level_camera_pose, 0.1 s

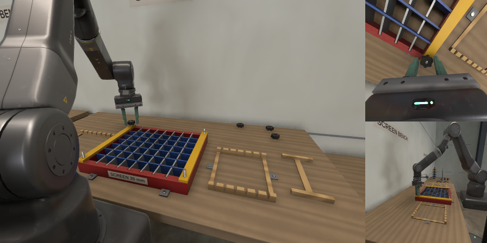R -239 280 736, 0 100 0, -94 0 -33, 39. Base. Camera 345, -1 36 93, 100 2 0
R440570434500600500406500467039 B500500500

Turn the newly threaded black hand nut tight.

R440570434500600500414500450039
